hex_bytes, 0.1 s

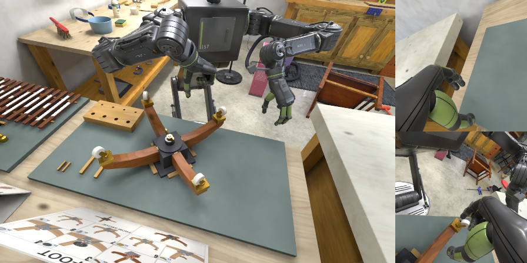R 21 349 534, 2 100 2, 71 -2 70, 40, tips 15 9 125, 15 85 125, 6 43 74, -10 40 66, -22 39 59. L 312 442 528, 0 100 0, -51 0 86, 56, tips 15 -12 125, 24 -82 125, 7 -83 125, -10 -40 66, -21 -39 59. Base. Camera 1385, 5 72 69, 100 -7 0

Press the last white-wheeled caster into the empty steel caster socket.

done
